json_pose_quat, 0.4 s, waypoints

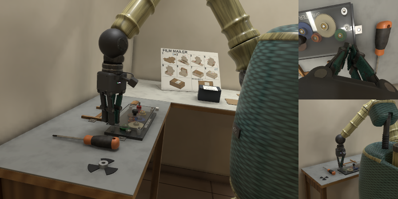R 571 -69 50, -1 1 -100, 51 86 0, 8. Base. Camera 405 589 293, 7 -97 -25, -99 -9 9
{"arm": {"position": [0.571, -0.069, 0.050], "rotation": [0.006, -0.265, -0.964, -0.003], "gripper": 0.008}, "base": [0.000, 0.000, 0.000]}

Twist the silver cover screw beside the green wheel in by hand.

{"arm": {"position": [0.564, -0.078, 0.049], "rotation": [0.001, -0.674, -0.738, 0.004], "gripper": 0.005}}
